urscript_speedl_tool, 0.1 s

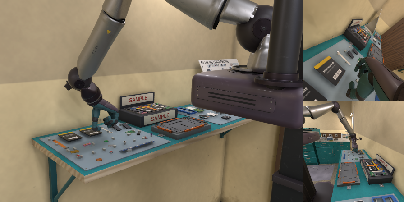R -169 326 971, 0 100 -1, 63 0 78, 20, tips 17 23 107, 17 71 108, 6 44 75, -10 40 66, -22 39 60. Base. Camera 355, 1 21 98, 100 -3 0

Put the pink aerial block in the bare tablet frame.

speedl(in_tool([0.000, -0.021, -0.006, -0.03, 0.03, -0.44]), a=5)
rq_move(220)
set_thumb([0.005, 0.026, 0.000])
set_index([0.006, -0.026, 0.000])
set_middle([0.000, 0.000, 0.000])
set_ring([0.000, 0.000, 0.000])
set_little([0.000, 0.000, 0.000])
set_base([0.000, 0.000, 0.00])
